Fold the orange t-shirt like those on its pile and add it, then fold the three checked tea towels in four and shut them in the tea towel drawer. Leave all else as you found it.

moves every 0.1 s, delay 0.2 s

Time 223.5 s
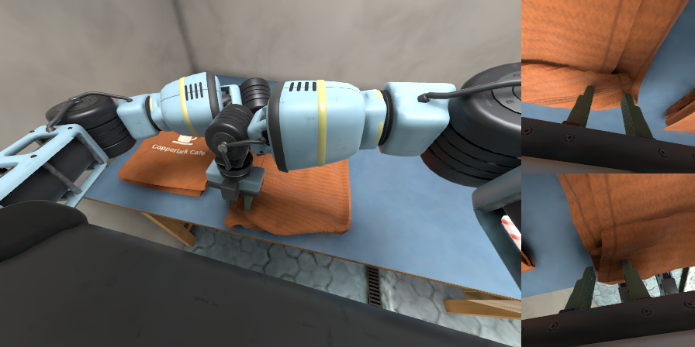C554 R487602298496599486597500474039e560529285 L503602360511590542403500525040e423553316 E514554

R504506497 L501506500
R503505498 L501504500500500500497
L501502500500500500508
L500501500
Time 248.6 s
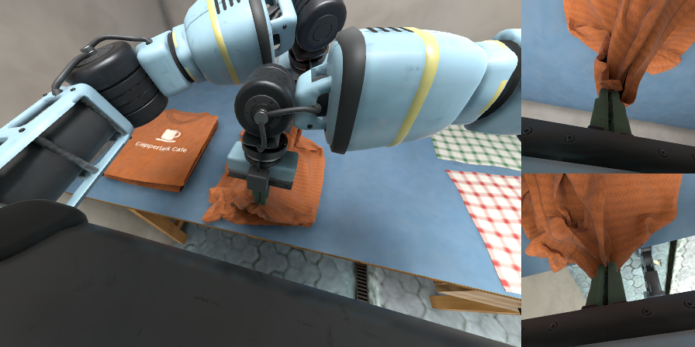C554 R501585294497599486597499475003e575518281 L525565358511590542403500525004e446534317 E514554

R494500501 B500495500
R496500501 B500497500
hold
R500500500
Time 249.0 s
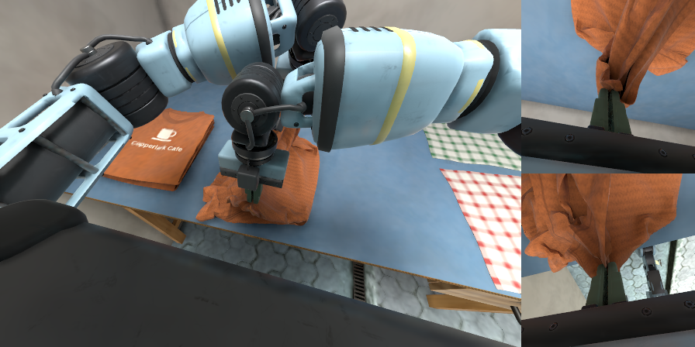C554 R497585294497599487597499475003e571518282 L525565358511590542403500525004e446534317 E514554

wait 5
B500499500
B501496499
B502491498
B503487497
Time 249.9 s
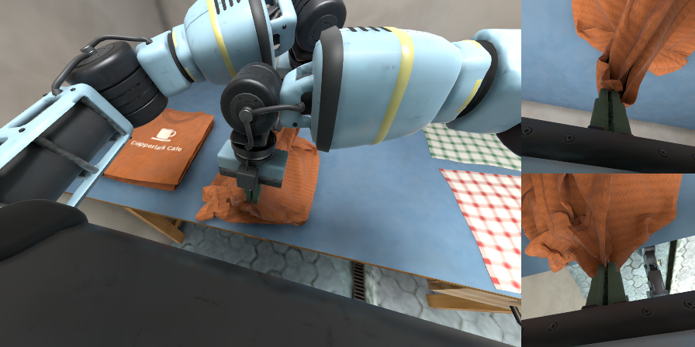C554 R497585294497599487597499475003e571518282 L525565358512590542403500526004e447534317 E514554

B504483497
B505479496
B506476495
B507473495
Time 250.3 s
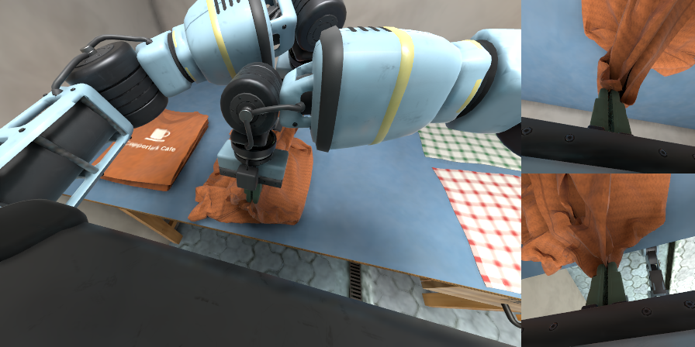C554 R497585294497599487597499475003e571518282 L525565358512590542403500526004e446534317 E514554

B508470494
B508467494
B508465493
B509464493
